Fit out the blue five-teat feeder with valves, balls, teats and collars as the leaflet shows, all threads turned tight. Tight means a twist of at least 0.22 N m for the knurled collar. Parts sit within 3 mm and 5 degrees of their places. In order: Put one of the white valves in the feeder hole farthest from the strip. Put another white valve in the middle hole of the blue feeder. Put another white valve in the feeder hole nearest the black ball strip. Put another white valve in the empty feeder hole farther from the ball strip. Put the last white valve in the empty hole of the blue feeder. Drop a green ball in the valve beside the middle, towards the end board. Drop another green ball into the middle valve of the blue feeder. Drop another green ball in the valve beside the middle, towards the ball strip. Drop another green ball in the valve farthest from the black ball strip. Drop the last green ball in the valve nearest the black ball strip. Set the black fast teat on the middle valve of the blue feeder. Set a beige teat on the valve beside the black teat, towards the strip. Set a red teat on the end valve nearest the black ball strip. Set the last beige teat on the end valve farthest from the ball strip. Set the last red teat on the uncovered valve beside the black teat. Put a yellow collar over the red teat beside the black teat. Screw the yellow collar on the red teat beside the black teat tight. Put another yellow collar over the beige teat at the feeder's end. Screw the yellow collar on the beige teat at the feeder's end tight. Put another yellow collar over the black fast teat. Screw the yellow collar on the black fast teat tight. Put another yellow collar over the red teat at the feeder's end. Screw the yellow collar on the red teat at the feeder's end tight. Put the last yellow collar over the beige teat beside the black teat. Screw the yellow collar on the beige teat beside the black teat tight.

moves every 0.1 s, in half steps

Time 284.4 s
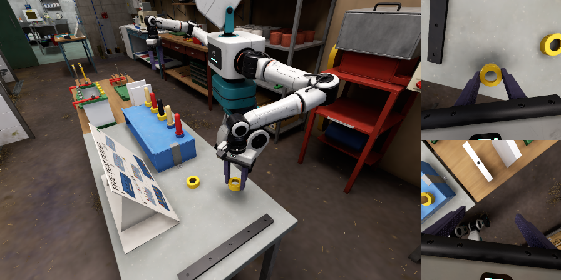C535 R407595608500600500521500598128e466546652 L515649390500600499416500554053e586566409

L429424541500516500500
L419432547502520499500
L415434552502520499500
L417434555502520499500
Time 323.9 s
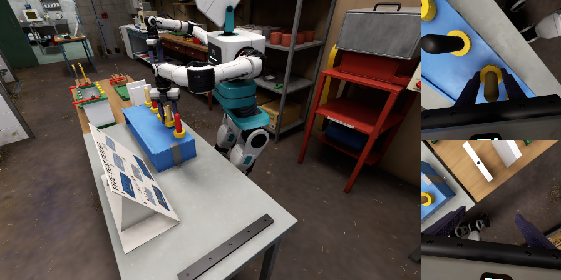C535 R407595609500600500521500598128e466545652 L443629475500600500599500485053e488555416

L500506500500610500500
L500506500500610500500
L500506500500610500500
L500506500500610500500e500500500
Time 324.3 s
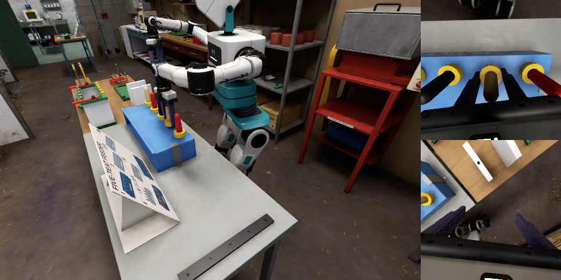C535 R407595609500600500521500598128e466545652 L443629475500600500557500418053e488557416

L500506500500610500500
L500506500500610500500
L500506500500610500500
L500506500500610500500
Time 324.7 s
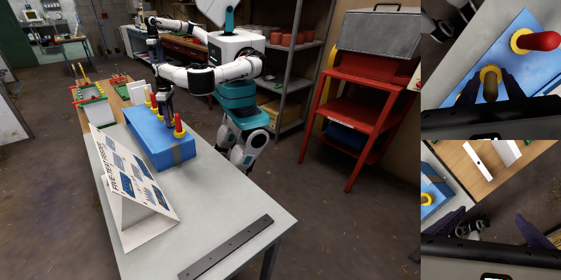C535 R407595608500600500521500598128e466545652 L443630475500600500479500402053e488557416

L500506500500604500500
L500506500500566500500e500500500
L500506500500524500500
hold
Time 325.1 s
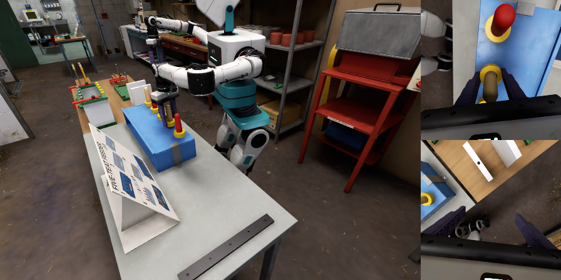C535 R407595608500600500521500598128e466545652 L443630475500600500435500424053e488557416

hold
L500500500
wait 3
L500500500500500500512
hold
hold
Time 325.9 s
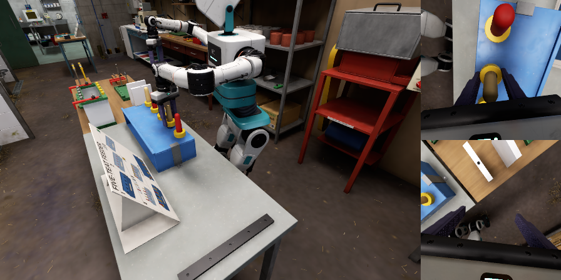C535 R407595609500600500521500598128e466545652 L443630475500600500435500424053e488557416

hold
hold
hold
L500500500500498500500
L500502500500464500500
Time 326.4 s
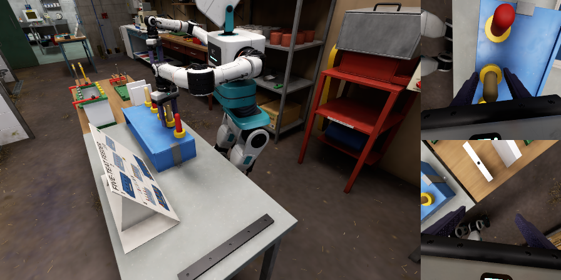C535 R407595608500600500521500598128e466545652 L443630475500600500435500424065e489557416

L500504500500420500500
L500504500500398500500
L500502500500394500500
L500500500500392500500
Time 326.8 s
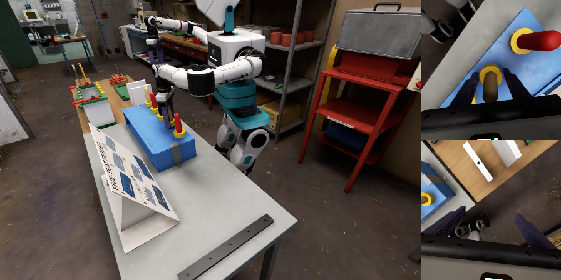C535 R407595608500600500521500598128e466545652 L443630475500600500498500400065e488558416

L500500500500392500500e502490499
L500500500500392500500
L498500501500392500500
L498500501500392500500
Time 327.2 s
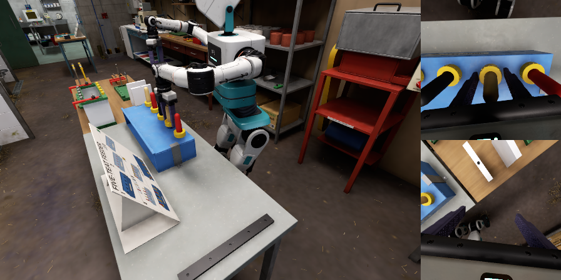C535 R407595609500600500521500598128e466545652 L443630475500600500572500430065e488556416

L500500500500392500500
L500500500501392502500
L500500500501392502500
L500500500500392500500
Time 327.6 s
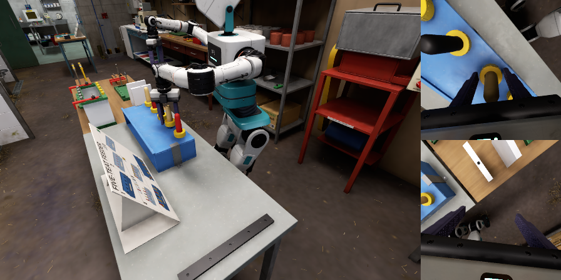C535 R407595608500600500521500598128e466545652 L443630475500600500600500505065e489557416

L500500500500394500500e500494500
L501500502500394500500
L500500500500392500500
L500502500500392500500
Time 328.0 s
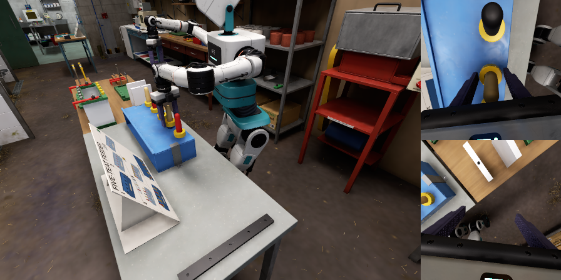C535 R407595608500600500521500598128e466545652 L443630475500600500566500576065e488556416

L500500500500392500500e502492499
L500500500500392500500
L500500500500392500500
L500500500500392500500
